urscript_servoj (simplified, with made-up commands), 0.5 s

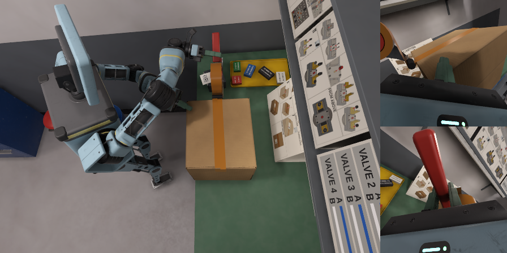R joints 127 -4 -120 68 -134 97 -128, 653 -94 1283, 75 -65 -11, -30 -49 82, 22. L joints 59 5 -64 110 13 -38 3, 422 -200 1157, 48 -88 -3, -76 -40 -51, 0. Torso joints 504. Base. Camera 286 -746 2171, 8 41 -91, 87 -47 -13
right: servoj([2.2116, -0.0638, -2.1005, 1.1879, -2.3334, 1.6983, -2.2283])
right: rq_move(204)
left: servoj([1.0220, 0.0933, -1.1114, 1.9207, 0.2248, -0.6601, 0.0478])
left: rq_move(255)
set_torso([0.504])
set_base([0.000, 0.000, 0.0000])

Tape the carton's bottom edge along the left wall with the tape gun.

right: servoj([2.2200, -0.0272, -2.1172, 1.2659, -2.3366, 1.7183, -2.2148])
right: rq_move(255)
left: servoj([1.0237, 0.0990, -1.1189, 1.9176, 0.2350, -0.6638, 0.0456])
set_base([0.000, 0.000, -0.0001])
